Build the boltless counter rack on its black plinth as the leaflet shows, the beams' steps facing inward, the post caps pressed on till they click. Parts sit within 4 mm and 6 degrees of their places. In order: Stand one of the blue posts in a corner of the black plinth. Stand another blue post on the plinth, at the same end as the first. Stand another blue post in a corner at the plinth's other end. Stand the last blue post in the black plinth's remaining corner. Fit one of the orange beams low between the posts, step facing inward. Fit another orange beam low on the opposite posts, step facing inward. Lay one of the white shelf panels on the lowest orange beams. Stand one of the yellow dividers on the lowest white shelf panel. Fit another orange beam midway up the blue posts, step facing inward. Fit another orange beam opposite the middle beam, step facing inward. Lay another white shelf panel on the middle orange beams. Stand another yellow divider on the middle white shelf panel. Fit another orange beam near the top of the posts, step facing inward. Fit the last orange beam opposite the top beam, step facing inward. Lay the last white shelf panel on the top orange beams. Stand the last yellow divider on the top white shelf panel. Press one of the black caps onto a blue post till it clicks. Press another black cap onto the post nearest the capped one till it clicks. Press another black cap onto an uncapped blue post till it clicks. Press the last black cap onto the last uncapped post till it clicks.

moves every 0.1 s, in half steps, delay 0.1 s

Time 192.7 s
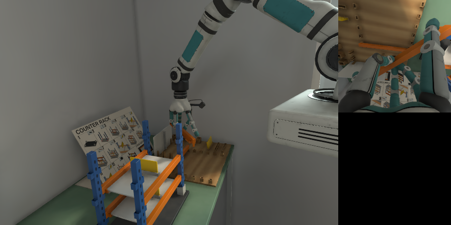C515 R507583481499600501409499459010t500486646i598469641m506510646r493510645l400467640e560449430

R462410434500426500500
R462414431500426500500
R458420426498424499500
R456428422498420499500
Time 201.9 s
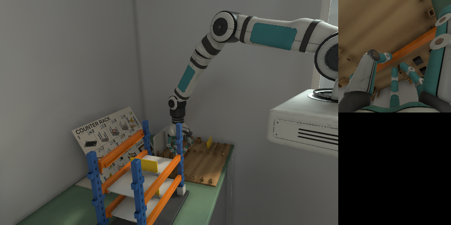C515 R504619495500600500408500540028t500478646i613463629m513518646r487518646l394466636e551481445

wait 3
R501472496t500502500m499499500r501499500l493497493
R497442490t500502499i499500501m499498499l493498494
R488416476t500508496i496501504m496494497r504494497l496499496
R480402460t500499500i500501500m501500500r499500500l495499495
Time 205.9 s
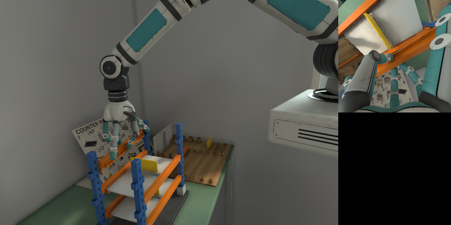C515 R456571411499600500405499532025t500480647i612463629m512517646r488516647l387463629e541451395

Rt500505500m497496500r503496500
Rt500505500r503496500
Rt500505500m497496500r504496500
Rt500499500m497496500r504496500
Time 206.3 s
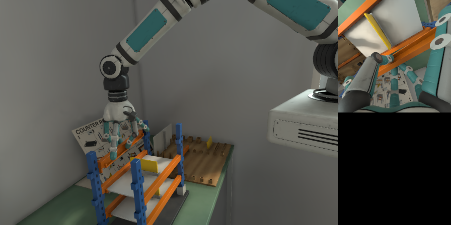C515 R456570411499600500405499532017t500484647i612463629m510513647r490513647l387463629e541451395

Rm497496500r500499500
Rt500502499m499499499r501498499
Rt500510496i498501502m496495496r504494496l502501502
Rt500501500i501500500m499498500r502498500l500501500
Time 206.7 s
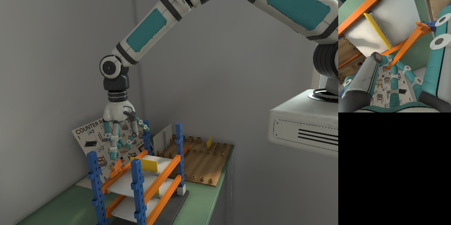C515 R456570411499600500405499532011t500485646i612463629m507510646r492511647l387463629e541451395

Rt500502501m498497501r503496500l499500500
Rt500501502
Rm496496501r504495502
Rt500505500m495495501r505495501
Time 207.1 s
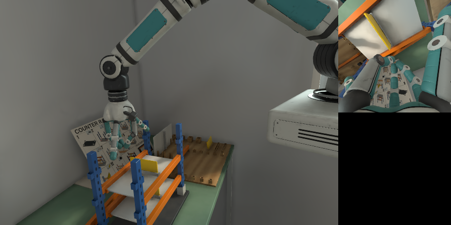C515 R456570411499600500405499532005t500489647i612464630m507507648r493507648l387463629e541451395

Rt500505500
Rt500505500
Rt500506497i500500499m492493496r508492496l500500499
Rt500508495i495501504m491491495r509491495l505501504
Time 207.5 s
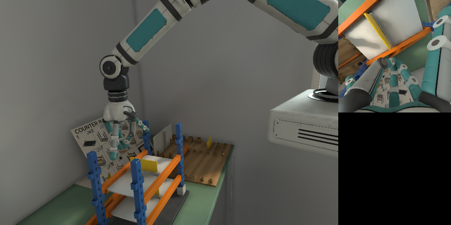C515 R456570411499600500405499532000t500493648i612464630m506505650r494505651l388464630e541451395

Rt500503498i494502505m493495497r507494497l506502505
Rt500503498
Rm494496497r506496497
Ri503499498l497499498
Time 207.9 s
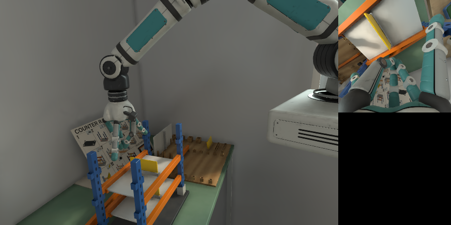C515 R456570411499600500405499532000t500492647i602467638m506503650r493504650l398467638e541451395

R504498501r506496497
Rm495496497
R504496501
Rr506496497
hold
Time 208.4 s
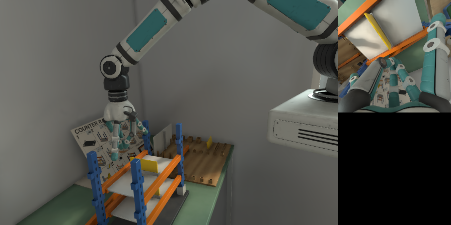C515 R456570411499600500405499532000t500492647i605466636m506502650r493503650l395466636e541451395

Rt500504497
Rm496498498r505496497
hold
Rr505497497
hold
Rt500504497
hold
Ri502499498m496500499r504497498l498499498
Rt500500499i503499497m499504500r501500499l497499497
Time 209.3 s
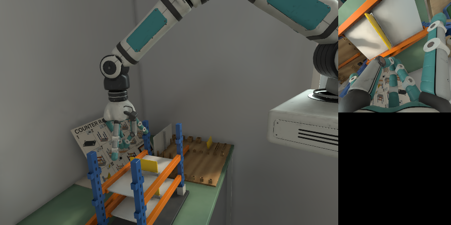C515 R456570411499600500405499532000t500490647i605466636m505501649r492502650l395466636e541451395

Rt500492500i506498494m505511500r496508499l494498494
Rt500487500i507498494m509517500r492513498l493498494
Rm508515497r490515500
Rt500494500i506498495r496510498l494498495
hold
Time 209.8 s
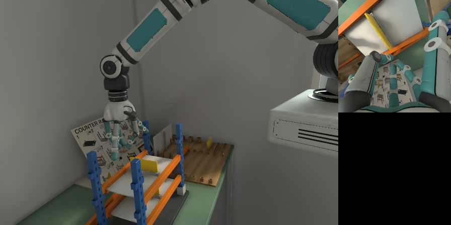C515 R456570411499600500405499532020t500479646i608465634m510513648r487512648l392465634e541451395

Ri504499496m501502500l496499496
Rt500501500i502499498r501501500l498499498
hold
hold
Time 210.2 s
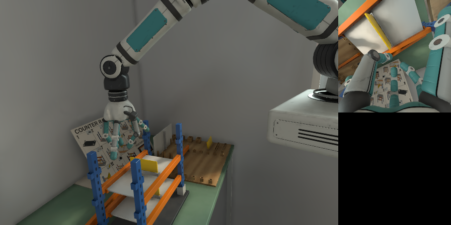C515 R456570411499600500405499532027t500479646i613463629m513517647r487517647l387463629e541451395

R503484500r501500500
R503470500m499499499
R503464500500500497500
R502468501
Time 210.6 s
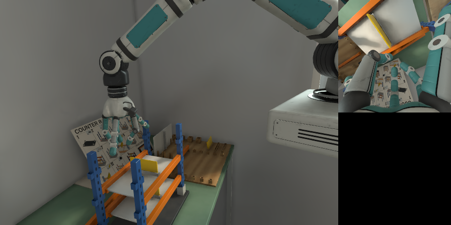C515 R456566411500600500405500532026t500479646i613463629m513517647r487517647l387463629e542449395

R500478500m499500500
hold
hold
hold
R504472501500482500500t500499500m501501500r500501500
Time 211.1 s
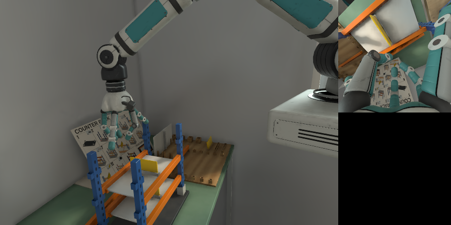C515 R456563411500600500405500532026t500479646i613463629m512517646r487517647l387463629e543449395

R503444502500460500500
R502424501499438502500
R499420502500422500500
R495436504500416500500
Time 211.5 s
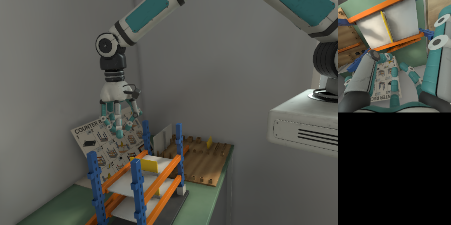C515 R456553411500600500400500504028t500478646i613463629m513518646r487518647l387463629e546445395

R491460506500414500500
R486488509500414500500
R483514510500414500500
R479542512500414500500
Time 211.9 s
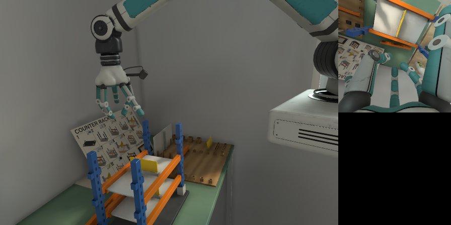C515 R453544412500600500418500442028t500478646i613463629m513518647r487518647l387463629e547444395

R476566512500414500500
R473590512500414500500
R472604514499416502500
R472612511499416502500
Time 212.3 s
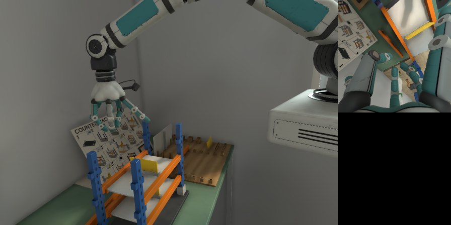C515 R446561415501600500479500402028t500478646i613463629m513518647r487518647l387463629e536459398

R471612508500414503500
R472612504500414503500
R474612498500414503500
R477612488500414503500
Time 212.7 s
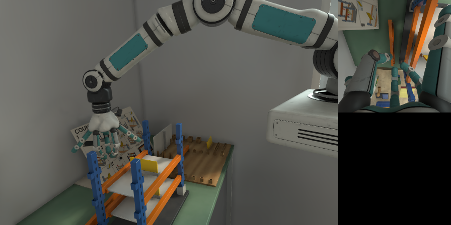C515 R440584417501600500536499407028t500478646i613463629m513518647r487518647l387463629e528473399

R479608474500416503500
R485602461500422503500
R489592454499430502500
R494574465499452502500
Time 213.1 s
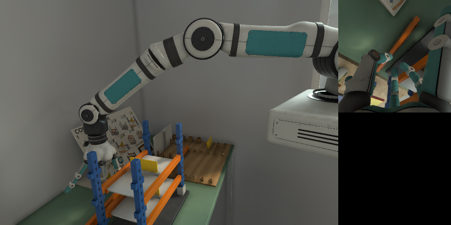C515 R435608412501600500584499446028t500478646i613463629m513518647r487518647l387463629e522494397

R497554480500474503500
R502528494
R504506498
hold
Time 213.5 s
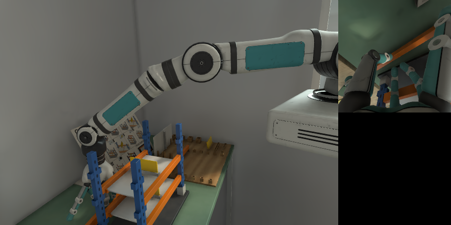C515 R433621406500600500595500469028t500478646i613463629m513518647r487518647l387463629e521507395

R503496500500500500500
hold
hold
R504512501
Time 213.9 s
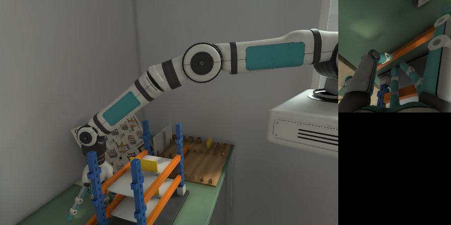C515 R433621406500600500595500469028t500478646i613463629m513518647r487518647l387463629e521507395

R504526501
R503532502498500499500
R502526501
R504516501
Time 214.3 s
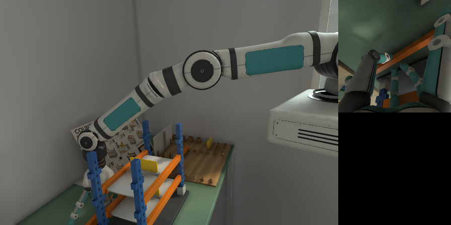C515 R433627407501600499595499469028t500478646i613463629m513518647r487518647l387463629e521515395

hold
hold
hold
Rt500503500m498497500r502497500
Rt500505500m497496500r503496500
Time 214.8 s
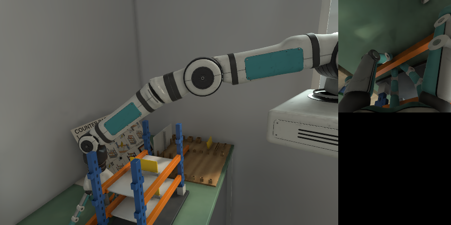C515 R433629407501600499595499469028t500478646i613463629m513518647r487518647l387463629e521516395

Rr503496500
Rt500505500m497496500r503495500
Rt500505500m497496500r503495500
Rt500505500m497496500r503495500
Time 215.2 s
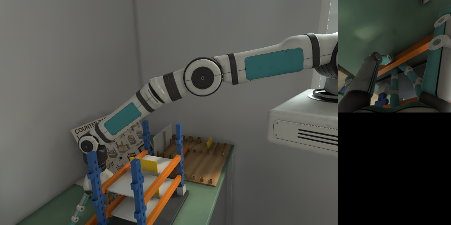C515 R433629407501600499595499469017t500484647i613463629m510514647r491513647l387463629e521516395

Rt500500499m497495500r501499500
Rt500504497m498496497r503496497
Rt500512493i497501502m495492494r507490493l503501503
Rt500519489i494502505m492488490r509486490l506502505
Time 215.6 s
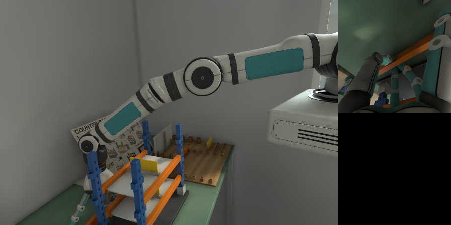C515 R433629407501600499595499469012t500485646i612463630m508511646r493511647l388463630e521516395

Rt500520488i494502505m491487490r509486490l507503506
Ri494502505l506502505
Ri494502505m492487491l506502505
Ri494502505r508485490l506502505
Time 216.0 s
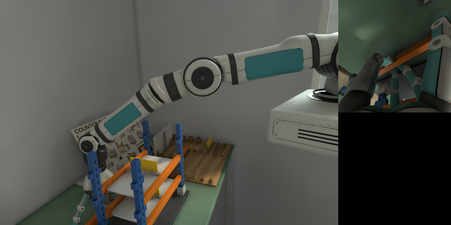C515 R433629407501600499595499469010t500487646i605466636m507511646r494511646l395466636e521516395

Ri494502504r507485490l506502504
R503490500i494502504m493486491
R503478500i495502504
R504464501i494502503l504501502
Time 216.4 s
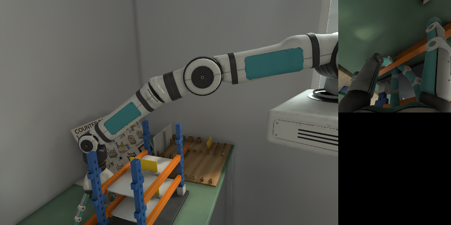C515 R433628407501600499595499469010t500486646i598468640m507511646r493511646l401468640e521515395

R504452501i496501502l506502503
R507430500i499500500l506502503
R512402501i498501501l505502503
R519382504500504500500i497501502l505502502
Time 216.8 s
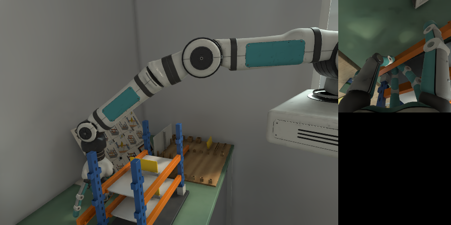C515 R434615407500600499595499469010t500486646i594469643m507511646r493511646l407470643e521504395

R528380509501506498500
R536382509501506498500m494486491r506485491
R540384510500508500500
R543388510500508500500i501500499
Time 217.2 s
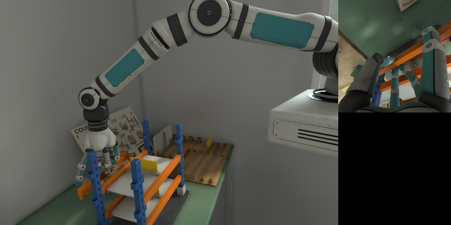C515 R440589409500600500594500465010t500486646i591470645m507511646r493511646l411471645e526478395

R542394507501506498500
R540410503501504498500
R534434498500504500500i498501500r505484490
R525460496
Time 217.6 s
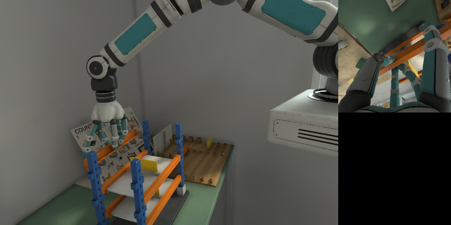C515 R448569410500600501592501461010t500486646i592470644m507511646r493511646l411471645e536458395

R514482498
R506494499
hold
hold
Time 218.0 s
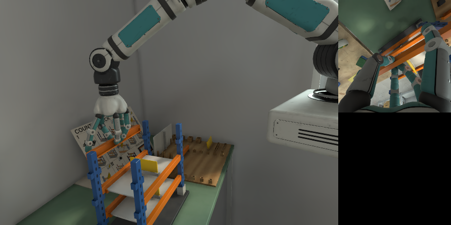C515 R450565409500600500592500460010t500486646i589471644m507511646r493510646l411471645e539453395

R506498499501500498500
R508498496503498500500
R510498493i499500501m495485491r505484491
R513496492503498500500
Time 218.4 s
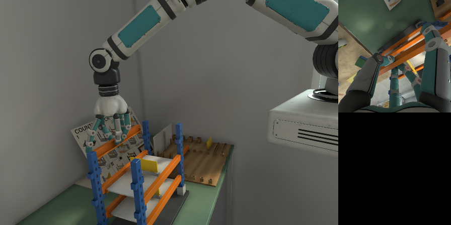C515 R451565409500600501592500461010t500486646i590471644m507511646r493510646l411471645e539453394

R514498495
R514498495
R515498496
R514496495
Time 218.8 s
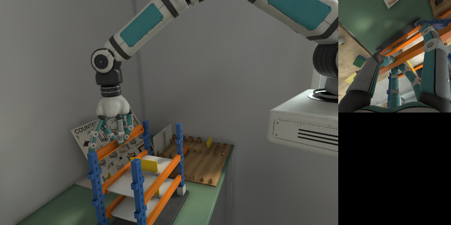C515 R453566408501600502592500461010t500486646i589471645m507510646r493510646l411471645e540452393

R514496495
R512498497
R508498499m497485492r505485491
hold
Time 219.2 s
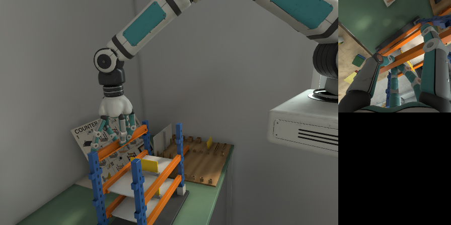C515 R455566407501600502592500461010t500486646i589471645m506511646r492509646l411471645e542450393

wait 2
R504496501
R505496504
R506498505m498484492
R505498504
hold
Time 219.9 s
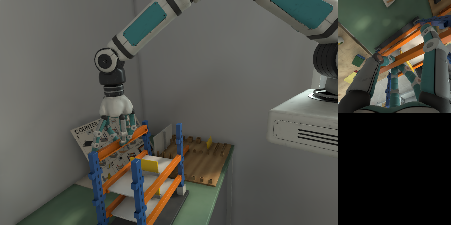C515 R456566407501600502592500461010t500486646i589471645m506511646r492509646l411471645e542450393

hold
hold
R506498499500498503500
R506498499500496503500
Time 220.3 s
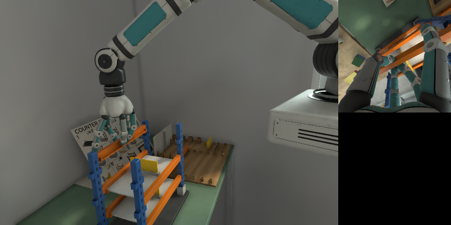C515 R456566408501600502592500461010t500486646i589471645m507510646r492510646l411471645e542450393

R507498498500494503500
R507498498500494503500
Rt500520487m499484491
hold
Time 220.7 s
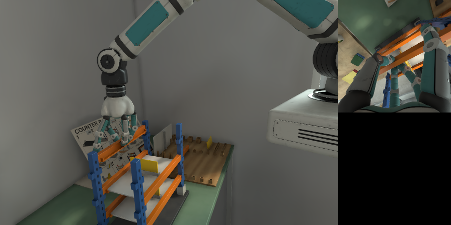C515 R456566407499600503594502465010t500486646i589471645m507510646r492510646l411471645e543448393

hold
R504500501
R504504501
R504506501
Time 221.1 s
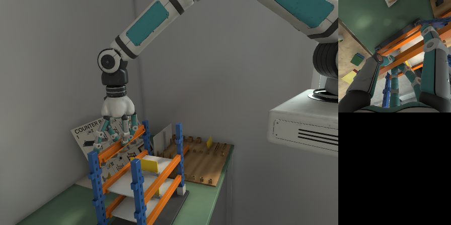C515 R456566407498600503594502465010t500486646i589471645m507510646r493510646l411471645e543448393

R503508500
R503510500m498485492r503485492
R504496501
hold
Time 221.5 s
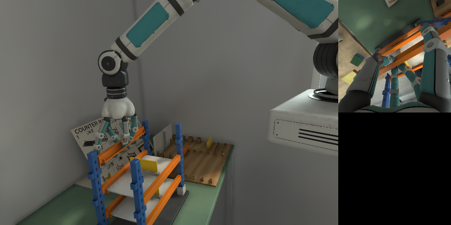C515 R456567407498600503594503465010t500486646i589471645m507510645r493510646l411471645e542449393

R503498500
hold
hold
hold
R504494498499502502500
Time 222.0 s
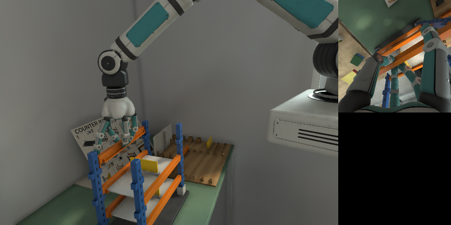C515 R456567407498600503594502465010t500486646i589471645m507510646r493510646l411471645e542449393

R504492498500504503500
R503492500503504502500
R504496498502504501500
hold
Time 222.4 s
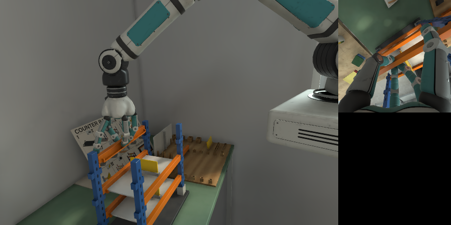C515 R456566407497600503593504463010t500486646i589471645m507510646r493510646l411471645e543448393

hold
Rm499485493r502485492
hold
hold
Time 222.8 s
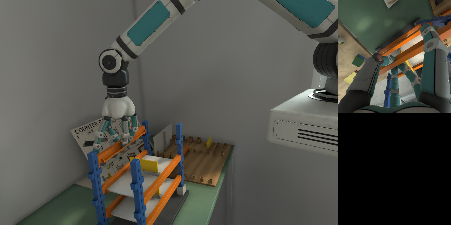C515 R456566407497600503592504462010t500486646i589471645m508510646r493510646l411471645e543448393

R503500500500502500500
R500504500501502498500
R500508500
R503508500
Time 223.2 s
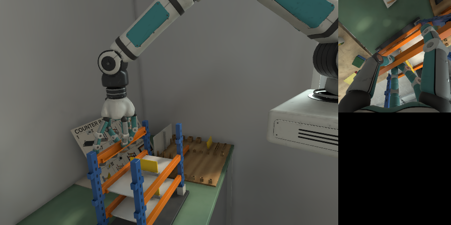C515 R456567407498600504592503461010t500486646i589471645m508510646r493510646l411471645e543449393

R504506501
R504506501
R503508500
R503508500
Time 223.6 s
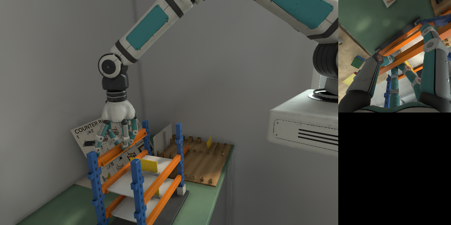C515 R456570407498600504592503461010t500486646i589471645m508510646r493510646l411471645e542450393

hold
Rt500521486m499485492r501485492
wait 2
Rt500511494m499493497r501493497
R503498500t500500501m500500501r500500501
Rt500499500m501500500r500501500
Rm501500500r499500500
Rt500500499m501500499r499500499
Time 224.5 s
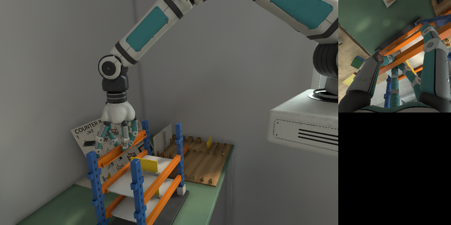C515 R456570407498600504592503461013t500483647i589471645m508511647r493511647l411471645e541450393

Rt500500499i502499499m501501499r498501499l498499499
Rt500496499i504499498m504505500r495505500l496499498
Rt500493499i513496493m506507500r493508500l486495493
Ri516495490m504506501r495506501l484495491
R504494501t500498500i515495490m502503500r498503500l487496492
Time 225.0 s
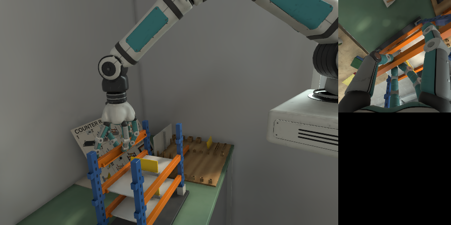C515 R456570407498600504592503461025t500479646i596469642m512516646r488516646l402468641e541450393

R504484501i512496491r500501501l491497493
R503474500i508497493l492497493
R503464500i505498495
R508452506500506500500
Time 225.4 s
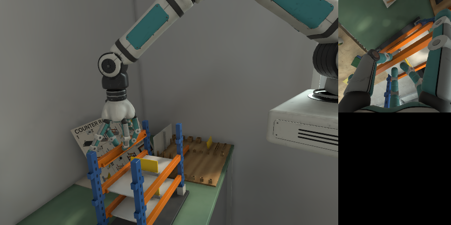C515 R456568407498600504592503461028t500478646i610464632m513518646r487518647l391465633e542449393

R523432522499520502500l498499498
R542422544499540502500i501500499
R565442569499562502500
R581472586498578503500
